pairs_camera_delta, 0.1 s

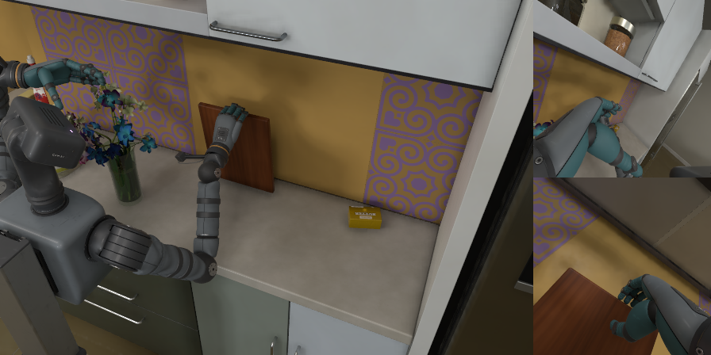R -100 -174 1425, 31 -31 90, 10 -93 -36, 39, tips 15 20 125, 21 74 125, 4 74 125, -12 74 122, -28 76 109. L -436 -203 1099, 75 62 -21, -65 66 -37, 96, tips 15 12 123, 21 -106 124, 4 -106 125, -13 -107 122, -28 -104 102. Camera 1070, 0 -77 -63

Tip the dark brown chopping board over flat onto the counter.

R: position x=-17 y=+30 z=-25 rotation rx=-0.1 ry=-1.2 rz=-1.0 grip=+9 thumb thumb_x=+0 thumb_y=-6 thumb_z=+0 index index_x=+0 index_y=+7 index_z=+0 middle middle_x=+0 middle_y=+7 middle_z=+0 ring ring_x=+0 ring_y=+6 ring_z=+0 little little_x=+0 little_y=+6 little_z=+0 | L: position x=+0 y=+0 z=+0 rotation rx=+0.1 ry=+0.0 rz=+0.0
